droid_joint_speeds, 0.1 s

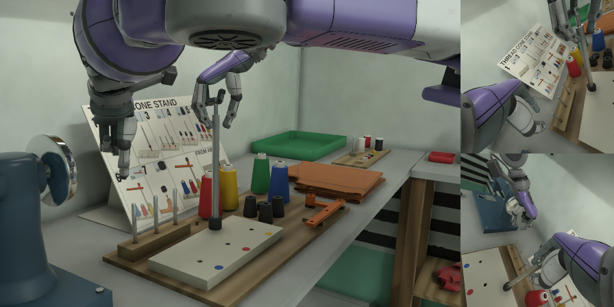R joints 128 17 -94 101 70 -64 54, 510 94 250, 1 -2 -100, 81 59 0, 17, tips 15 31 124, 24 63 126, 6 63 126, -10 40 65. L joints 128 62 -108 90 105 -45 -18, 576 272 183, 0 0 -100, -77 64 0, 10, tips 15 -29 124, 15 -64 125, 6 -43 75, -10 -40 66. Torso joints 417. Base. Camera 41 734 360, 55 -81 -21, -82 -57 1

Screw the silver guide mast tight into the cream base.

[-0.32, 0.09, 0.35, -0.53, 1.23, 0.23, -2.68, 0.82, 0.000, 0.000, 0.000, 0.000, 0.000, 0.000, 0.000, 0.000, 0.000, 0.000, 0.000, 0.000, 0.00, 0.00, 0.00, 0.00, 0.00, 0.00, 0.01, 0.90, 0.000, 0.000, 0.000, 0.000, 0.000, 0.000, 0.000, 0.000, 0.000, 0.000, 0.000, 0.000, 0.000, 0.000, 0.000, 0.00]
